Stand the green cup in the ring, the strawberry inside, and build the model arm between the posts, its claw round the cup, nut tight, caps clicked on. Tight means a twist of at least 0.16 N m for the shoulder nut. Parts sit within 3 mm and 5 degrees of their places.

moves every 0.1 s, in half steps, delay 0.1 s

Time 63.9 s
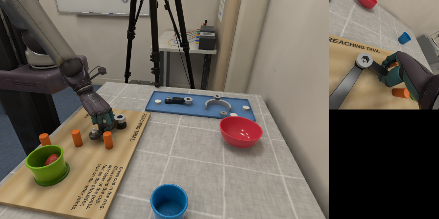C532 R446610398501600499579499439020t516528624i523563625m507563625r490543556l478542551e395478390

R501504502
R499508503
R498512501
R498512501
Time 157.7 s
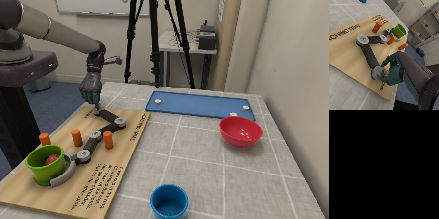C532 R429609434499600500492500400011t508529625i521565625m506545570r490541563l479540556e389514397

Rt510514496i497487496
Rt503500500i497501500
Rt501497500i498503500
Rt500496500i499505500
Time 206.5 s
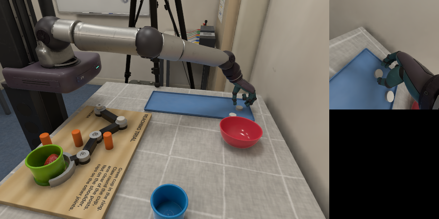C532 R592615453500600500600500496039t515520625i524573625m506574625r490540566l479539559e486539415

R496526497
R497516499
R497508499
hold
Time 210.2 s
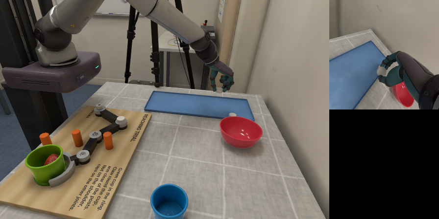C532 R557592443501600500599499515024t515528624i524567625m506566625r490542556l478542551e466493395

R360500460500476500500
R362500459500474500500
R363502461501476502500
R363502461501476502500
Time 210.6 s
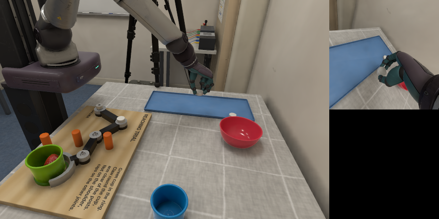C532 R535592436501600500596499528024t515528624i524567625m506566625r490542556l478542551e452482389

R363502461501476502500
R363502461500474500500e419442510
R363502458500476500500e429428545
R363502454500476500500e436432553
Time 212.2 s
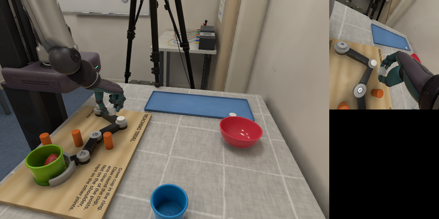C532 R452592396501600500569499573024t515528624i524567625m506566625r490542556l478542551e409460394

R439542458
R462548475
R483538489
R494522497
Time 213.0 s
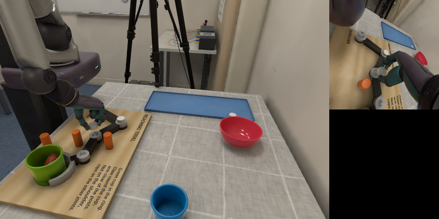C532 R439601388500600501564499577024t515528624i524567625m506566625r490542556l478542551e406466383

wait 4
R501500502
hold
R502502504
R501500502
hold
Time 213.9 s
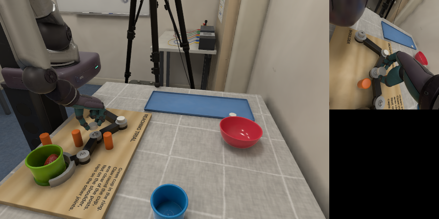C532 R439601388500600500564500577024t515528624i524567625m506566625r490542556l478542551e406466383

hold
R499512503
R498522505
R498530505
R498526505
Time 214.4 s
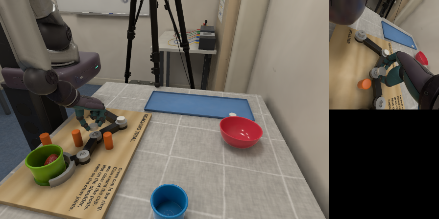C532 R439603388500600500564500577024t515528624i524567625m506566625r490542556l478542551e406467381

R499518503
hold
hold
hold
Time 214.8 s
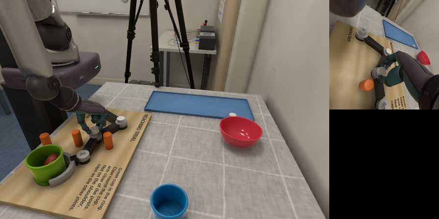C532 R439606389500600500564500577024t515528624i524567625m506566625r490542556l478542551e406470378

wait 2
R498502501
hold
R498506501
R498506501t502516496i498489497m500493497
R498508501
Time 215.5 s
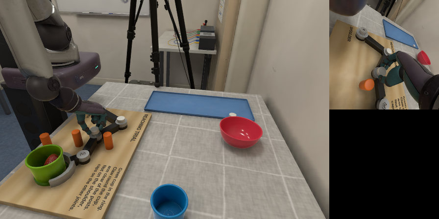C532 R439607389500600500564500577024t515528624i524567625m506566625r490542556l478542551e406471377

R500506500
R501508502
hold
hold
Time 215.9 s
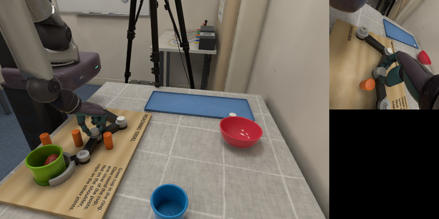C532 R439608389500600500564500577025t515527625i524567625m506566625r490542556l478542551e406471376

hold
R498500501
hold
hold
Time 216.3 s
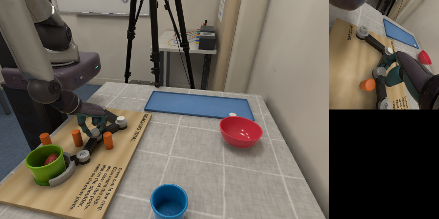C532 R439609389500600500564500577025t515527625i524567625m506566625r490542556l478542551e406472376

hold
Rt502521494i498487496m500492497
Rt503532488i498482494m500487495
R498504501t504535486i497480493m500485494
R498510501t504536485m499484493
R497514499i497479492
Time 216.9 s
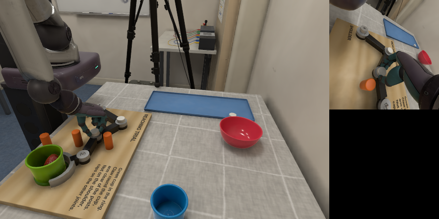C532 R439609389500600500564500577024t515528624i524567625m506566625r490542556l478542551e406473375

R497516499
R498516496e492516481
R498518496e488518482
Re488518482
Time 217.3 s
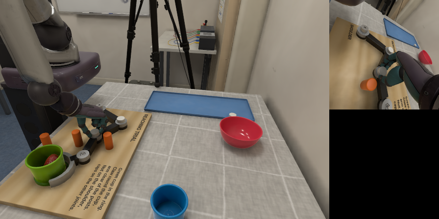C532 R439610389500600500564500577022t514528624i524566625m505565624r490542556l478542551e405473374

R496518497t505535484i497481494
hold
hold
hold
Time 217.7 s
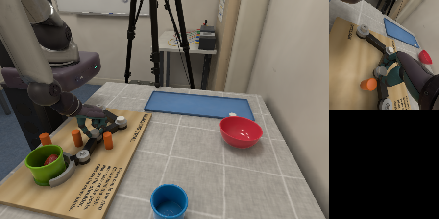C532 R439610389500600500564500577022t514529624i525566625m505566624r490542556l478542551e404474373

hold
R500508500t502519494i498490497m501492497
R502502504t500500501i500499500m500499500
R502500504t500498500i500502500m500502500
Rt500496500i500504500m499504500
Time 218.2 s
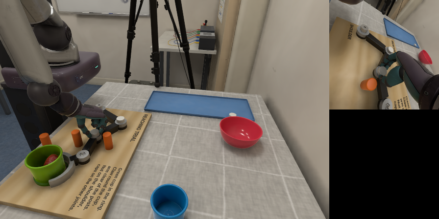C532 R439610389500600500564500577024t514528624i525567625m505566624r490542556l478542551e404474373

R501502502t500494499i500506500m500507500r500499502l500499501
Rt501493500i499505500m501506500r500497503l501497503
Rm501502501r500499506l500499504
Rt501498501i499504501m501500501r500499504l500499503
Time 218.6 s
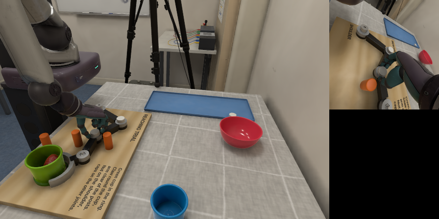C532 R439610389500600500564500577036t514521624i525571625m505573625r490541558l478541552e404474374

Rt500501501r500500503l501499505
R501488502t500501500i499505501m501501500r500500502
R501464502r500500502l501500504
R512438505i500503500r500500502l500500502
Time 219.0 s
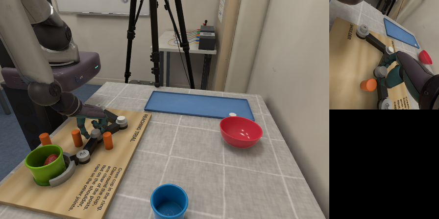C532 R439610389500600500564500577039t515520625i523573625m506574626r490540563l479539558e404474374

R531414511500502500500i501498500r500500502
R560414522500506500500r500500502
R592430534500512500500
R614456543501518502500
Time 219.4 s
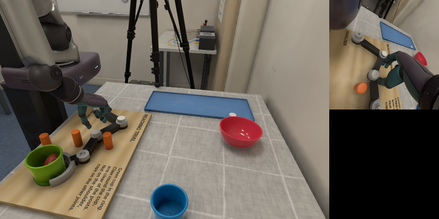C532 R443598390500600500565500576039t515520624i524575626m506574625r490540565l479539560e405464385

R627478545500522500500
R632492546500524500500
R632498546499526498500
R633500548499528498500
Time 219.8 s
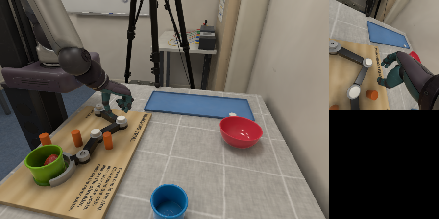C532 R463593397499600500573501568039t515520624i524574626m507574625r490540566l479539560e412461391

R635500547499528498500
R635500547499528498500e568520499
R635500547501526497500
R632500546501526497500
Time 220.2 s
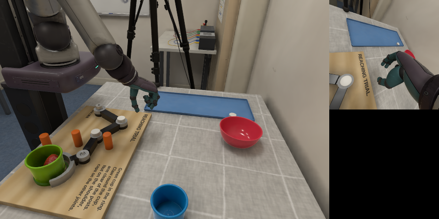C532 R485593405499600500583501556039t515520624i524574626m507574625r490540566l479539560e422464390

R634500545499526498500
R634498545499528498500
R635498547499528498500
R634498545499528498500
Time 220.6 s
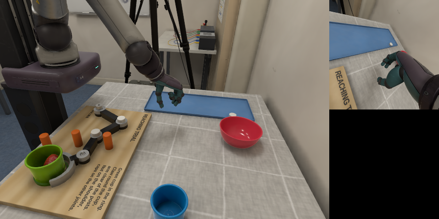C532 R507593412499600500590501544039t515520624i524574626m507574625r490540566l479539560e435468393

R634500545499526498500
R634500545499526498500
R634500545499526498500
R634498545499528498500
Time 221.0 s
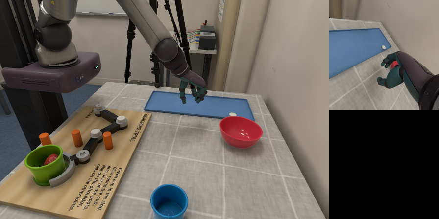C532 R529593420499600500596501529039t515520624i524574626m507574625r490540566l479539560e451471406

R634498545499528498500
R634498545499528498500
R634500545497526499500
R631510545497524499500
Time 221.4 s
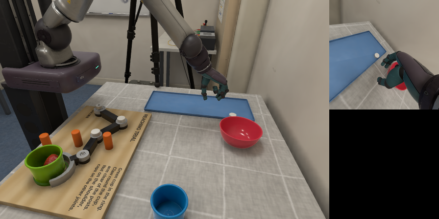C532 R551593428499600501599501514039t515520624i524574626m507574625r490540566l479539560e465477429

R624526544497524499500e563614628
R604550537497520499500e558620594
R573570526499516498500e549612560
R543578513
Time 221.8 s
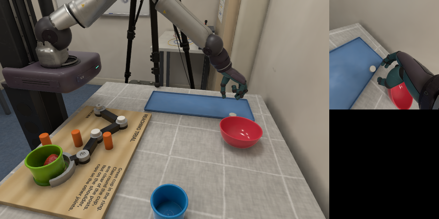C532 R572597435499600500600501501039t515520624i524574626m507574625r490540566l479539560e476494451

R520576503
R505558497499502498500
R498534496
hold
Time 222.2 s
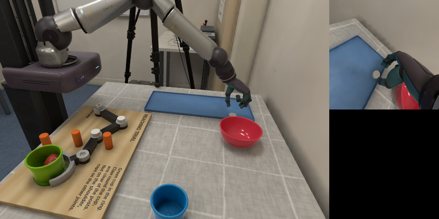C532 R578609437499600500600501497039t515520624i524574626m507574625r490540566l479539560e481506453

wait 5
R496498497
hold
hold
R498498496
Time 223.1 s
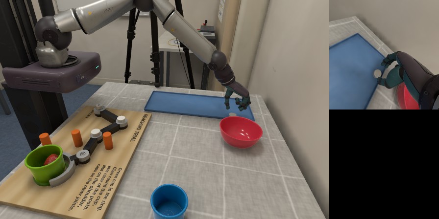C532 R578611437499600500600501496039t515520624i524574626m507574625r490540566l479539560e481507453

hold
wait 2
R497510499
R497524499
R497536499
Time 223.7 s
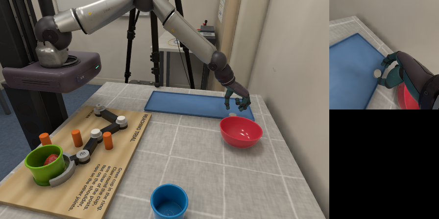C532 R578612437499600500600501496039t515520624i524574626m507574625r490540566l479539560e481507453

R499540498
R498536496
R496528497
R497518499499500498500
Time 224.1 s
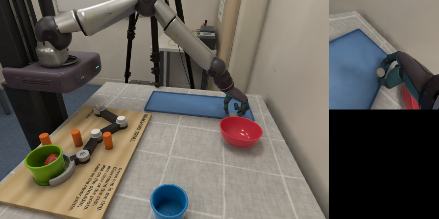C532 R578618437499600500600501496039t515520624i524574626m507574625r490540566l479539560e483511451

hold
hold
R497498499
hold
hold
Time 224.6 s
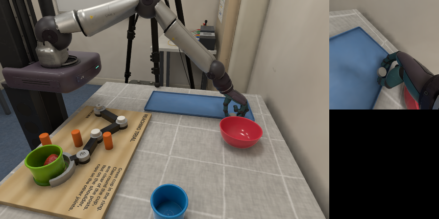C532 R578620437500600499600500496039t515520624i524574626m507574625r490540566l479539560e483512451

hold
Rt500504500i500494500m500495500
hold
Rt500504500i500493499m500495500
Rt500503500i500493499m500495500
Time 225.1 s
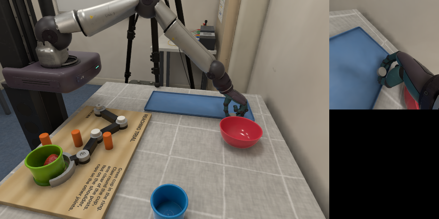C532 R578620437500600500600500496031t515523624i524569626m506570625r490540566l479539560e483512451

Rt500503500i500494500m500495500
Rt500499500i500501500m500495500
Rt500503499i499499499m500499499
Rt501510498i499495498m500497498r500500498l500500498
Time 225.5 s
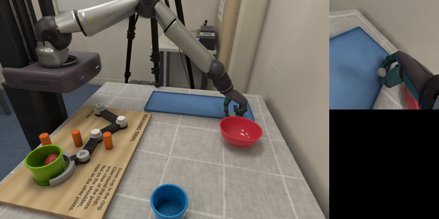C532 R578620437500600500600500496028t515523624i524566626m507565626r490540566l479539560e483512451

Rt501514497i499493499m500496498r500500497l501500497
Ri499494499m500495498
Rr500500497l501501497
Rr500500497
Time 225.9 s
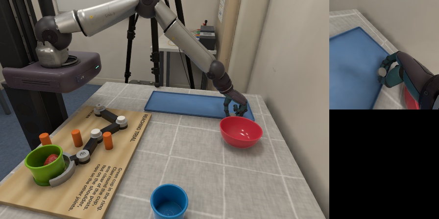C532 R578620437500600500600500496026t515525624i524565625m507566625r490540563l479539556e483512451

R499486498r500500497l500500498
R499462498r500500497l500500498
R496430497
R491398496i499494498r500501497l500501498
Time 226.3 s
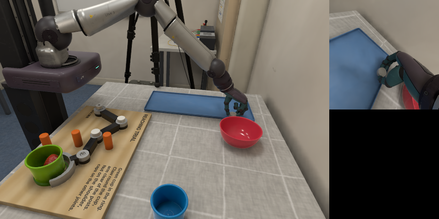C532 R578615437500600500600500496026t515525624i524565625m507566625r491540559l479540554e482509451

R473384488e463418516
R450382475
R423402460r499501499l500501499
R398430446t501513497i499493498m499494498
